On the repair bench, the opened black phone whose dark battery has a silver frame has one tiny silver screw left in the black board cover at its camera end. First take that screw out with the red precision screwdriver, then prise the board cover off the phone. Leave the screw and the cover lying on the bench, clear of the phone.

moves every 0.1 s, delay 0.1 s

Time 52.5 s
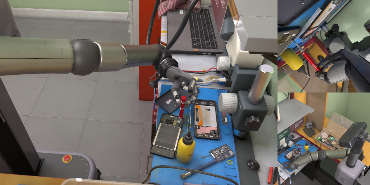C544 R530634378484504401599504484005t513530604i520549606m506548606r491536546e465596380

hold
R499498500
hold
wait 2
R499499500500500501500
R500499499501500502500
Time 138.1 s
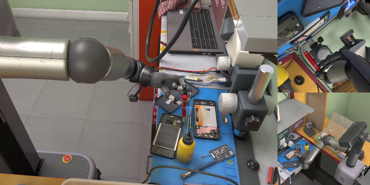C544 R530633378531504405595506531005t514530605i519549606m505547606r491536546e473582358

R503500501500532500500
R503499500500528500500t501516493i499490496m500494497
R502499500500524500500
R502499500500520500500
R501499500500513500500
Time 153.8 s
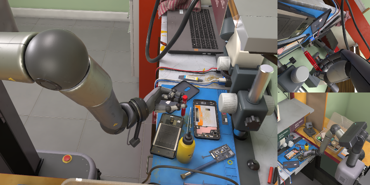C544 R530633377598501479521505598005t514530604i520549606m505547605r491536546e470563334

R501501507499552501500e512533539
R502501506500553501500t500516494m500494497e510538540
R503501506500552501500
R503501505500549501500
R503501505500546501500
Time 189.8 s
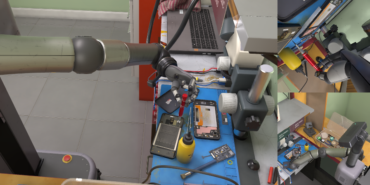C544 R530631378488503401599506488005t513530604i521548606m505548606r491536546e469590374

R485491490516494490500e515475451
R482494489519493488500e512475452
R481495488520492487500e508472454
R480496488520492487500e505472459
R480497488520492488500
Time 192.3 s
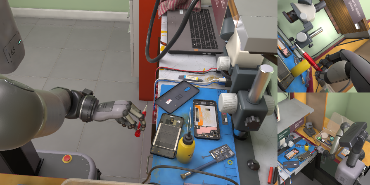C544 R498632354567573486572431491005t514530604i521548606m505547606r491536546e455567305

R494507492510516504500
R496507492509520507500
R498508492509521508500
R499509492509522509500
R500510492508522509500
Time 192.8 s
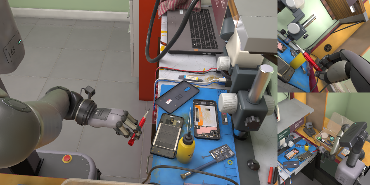C544 R496635350559579482571439465005t514530604i521548606m505547605r491536546e455572305

R501510493508521509500
R501510493508521508500
R501510493508521508500
R501511492509522508500t502516494m500492497
R502511492509522509500
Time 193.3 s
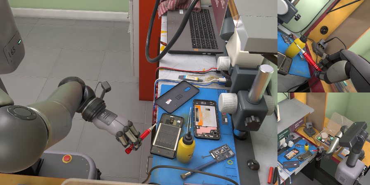C544 R496640346542588477563453438005t514530604i521548606m505547605r491536546e456577306

R502511492509522509500
R502510492508521509500
R501510492508521508500e503503504
R501510492508521508500e505498506
R501511492509521508500e506493507
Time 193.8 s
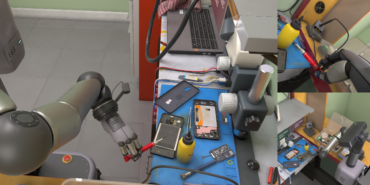C544 R496645342524594478545469417005t514530604i521548606m505548606r491536546e457579307

R502511492509522509500e506490506
R502511491509521509500e505492506
R506511493508519507500e506492507
R510512495506516506500e508495510
R517514498e511499515
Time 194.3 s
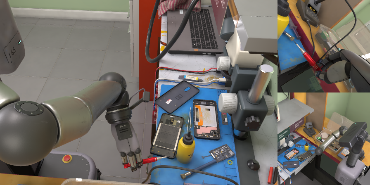C544 R497650339507599485522484404005t514530604i521548606m505548606r491536546e460576310

R522515501502505502500
R523515503
R521514504
R514512503
R507510502
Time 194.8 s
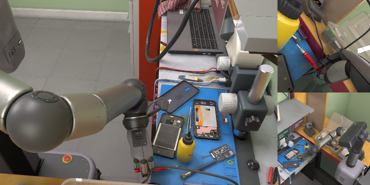C544 R505656339504599487516487402005t514530604i521548606m505548606r491536546e464578316

R502506501
hold
hold
hold
Rt500508498i499495499m500496498
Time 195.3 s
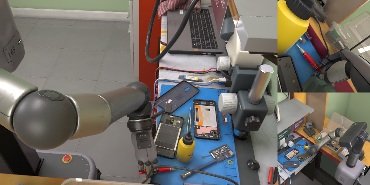C544 R507658340504599487516486402005t514530604i521548606m505548606r491536546e464579317

Rt500501500i501500500m500499500
Rt500499500i500502500m500502500
Rt500498500i500504500m500503500
Rt501497500i500505500m500504500
Rt500494500i501509500m500508500r500499502
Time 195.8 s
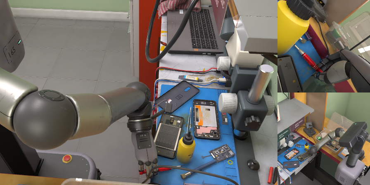C544 R507658340504599487516487402011t513526605i521549605m506551606r491536546e464579317

Rt500495499i500509500m500506499r500499504
Rt499498499i500508500m500503499r500499505
Ri498505500r500499505
Rr500499504
Ri499498500r500499504
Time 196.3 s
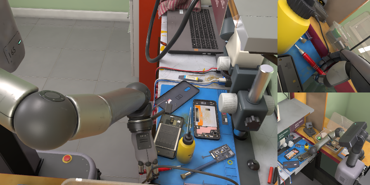C544 R507658340504599487516487402022t513523604i520559605m506556605r491534553e464579317

Ri500497500
Ri500496500
hold
Ri500497500
hold
R500499501
R500494501i500497499
R499487501
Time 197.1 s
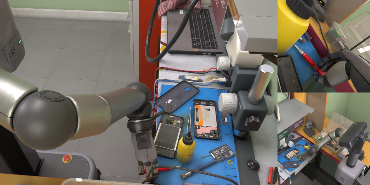C544 R507658340504599487516487402020t513523604i520555605m506556605r491534556e464578316

R496482502502499497500i501500500
R492480503504498493500i500501500
R487480504506497489500i500502500
R484481505508496486500
R482482506509495485500
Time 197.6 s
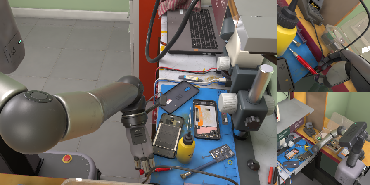C544 R504651341514599493518491402020t513523604i520555605m506556605r491534556e460574310

R482482507510495484500
R482482507510495484500
R482483506510495484500
R487488505507496489500
hold
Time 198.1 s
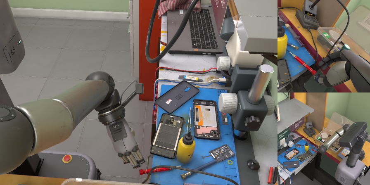C544 R498644343535593508524499403021t513523604i520556605m506556605r491534556e451571301

hold
hold
hold
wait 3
R500499502
hold
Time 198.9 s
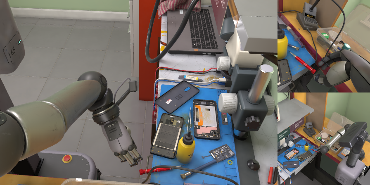C544 R497643343536593509524500403021t513523604i520556605m506556605r491534556e451571300

hold
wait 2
Rt500497501i500505501m499497498
Rt500487502i498516502m499487488
Rt500476501i498526501m499482474
Rt500472498i495525498m500484467
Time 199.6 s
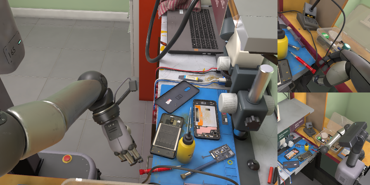C544 R497643344536593509524500403034t513511606i519572607m504543592r491534556e451571300

Rt500479497i495517496m501493473
Ri495508497m501500484
Rm500501492
hold
Rt500503501i500497501
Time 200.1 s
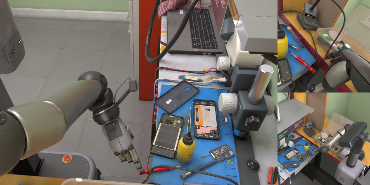C544 R497643344536593509524500403060t513490603i513589604m505537563r491534556e451571300

R503500508500500498500t500509499i499489497
R507500518501499497500t500514494i500483489
R511501527501499496500t500514489i500486487e518508517
R513502531501498496500t500511488i501490491e520508520
R513502532501498495500t501511492i501490497
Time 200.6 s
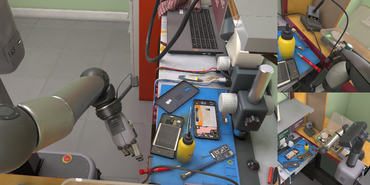C544 R500644350539591511525500403032t513508595i513569592m505537563r491534556e456573305

R514502532501498495500t501511496i501490499
R514502533502498495500t501509499i502488500
R514502532502498495500t501510499i501492500
R515503530502498495500
R516503528501498495500i500496500
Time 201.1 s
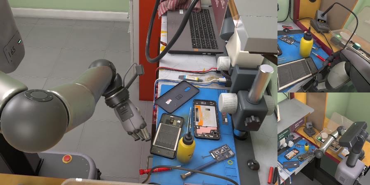C544 R506645363545588514528501404011t514522591i515555592m505536562r491534556e463575315

R518503524500498497500t500503500i500499499
R520504522499498501500t500497499i501495498m500500499r500500499
R522504518499498504500t500501500i500498500m501500500r501500500
R524504515499498505500t500502500r501500500
R525505512498498506500m500500501r500500501
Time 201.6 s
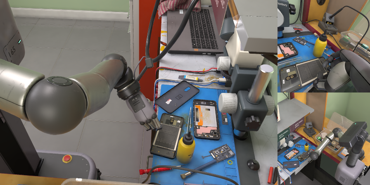C544 R515647371544589514531500405007t514525590i515552592m506536562r492534555e468577324

R526506510498498506500t500500499i500499499r499500500
R527506510498498506500t501503499i501495498m500500499r499500499
R527506509498498505500t500500501i500500499m500501500r500500499
R526506509498498505500t500502499i500498499m500500499
R523507508498498505500t500500501i500503501m500500501r500500501e505508518
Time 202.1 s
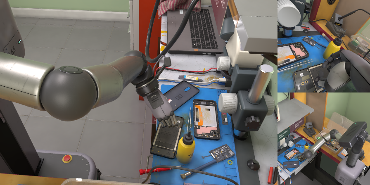C544 R525650375536592513533500406004t515527590i515550590m505537562r492534555e471578332

R518510506e503512514
R511514504499499502500t500500501e502512511
R505512503
R502507501
R500503501
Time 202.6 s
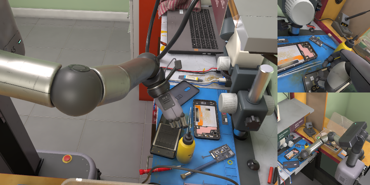C544 R530654377533594512534500406004t515527591i515552591m505536563r491534556e472582336

hold
hold
hold
R499505500
R498510500
R498513500
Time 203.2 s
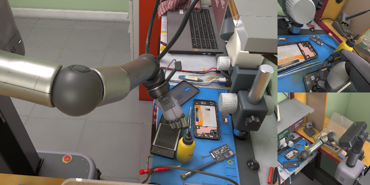C544 R530655377533594512534500406004t515527591i515552591m505536563r491534556e472583336

R498512501
R499509501
R499506501
R500503500
hold
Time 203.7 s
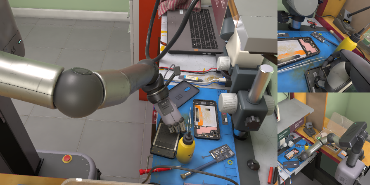C544 R530659377533594512534500406004t515527590i515552591m505536563r491534556e472585337

hold
Ri499500500
Rt500504500i500496500
hold
Ri501496500
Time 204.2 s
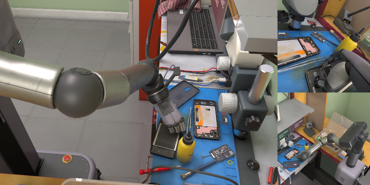C544 R530660377533594512534500406000t515530590i515549591m505536563r491534556e472585337

R499500501t499503500i500496500
Ri500496500
Rt499503500i500496500
Rt500503500i501496500
Rt500503500i500501500
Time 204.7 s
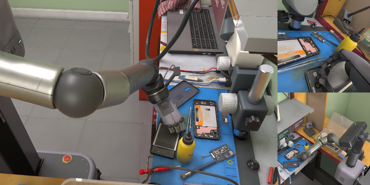C544 R530660376533594512534500406000t515533590i516545592m505536563r491534556e472585337

Rt500504500i500501500
Rt500503498i500496498m500500499r500500499
Rt501507494i502490494m500500497r500500497
Rt502513491i503485490
Rt503515489i504484489m500500497
